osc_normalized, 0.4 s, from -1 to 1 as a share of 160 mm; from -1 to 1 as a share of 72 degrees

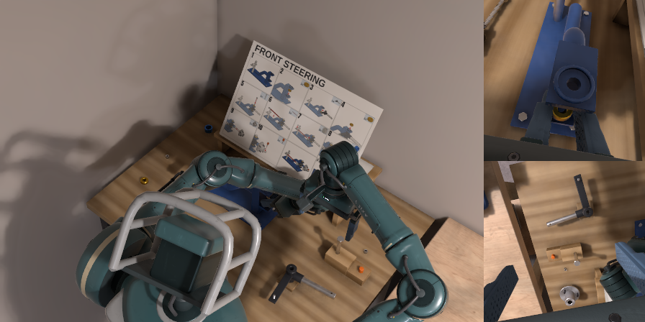R 407 -87 334, 0 0 -100, 0 100 0, 110. L 546 152 75, 3 74 -67, 100 -4 0, 23. Base. Camera -409 -438 1533, 53 38 -76, 61 -79 2

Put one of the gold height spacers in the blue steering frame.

[0.000, 0.000, 0.000, 0.000, 0.000, 0.000, -1.00, -0.004, 0.004, -0.042, 0.000, 0.000, 0.000, 1.00, 0.000, 0.000, 0.000]
